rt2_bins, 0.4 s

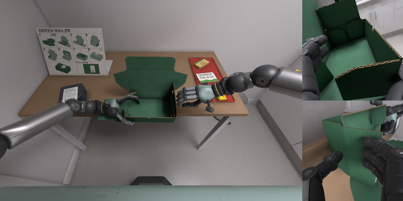R 489 -153 927, 9 76 -64, 2 65 76, 34, tips 0 -27 145, 23 26 147, 0 25 147, -23 25 146. L 494 86 865, -2 -100 -4, -92 4 -38, 111, tips 0 76 141, 23 -52 150, 0 -52 150, -23 -93 135. Base. Head 0 52. Camera 125 -1 1407, 61 0 -79, 0 -100 0

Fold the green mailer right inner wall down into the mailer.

0 128 128 128 128 128 128 186 128 128 128 128 127 128 128 128 128 128 128 128 128 128 128 128 128 128 142 128 108 132 128 143 124 128 143 124 128 147 135 128 128 128 128 128
